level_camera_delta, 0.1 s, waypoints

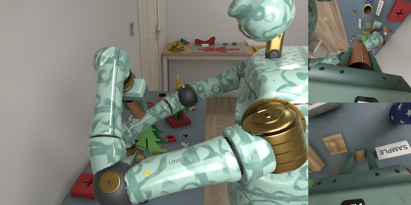R -126 722 899, 1 100 1, -22 1 -98, 38. L -69 342 754, 20 81 55, -94 1 33, 45. Base. Camera 1484, -2 40 92, 100 4 0

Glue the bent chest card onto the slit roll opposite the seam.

R500501500500500500495 L499500500500500500498 B500500500
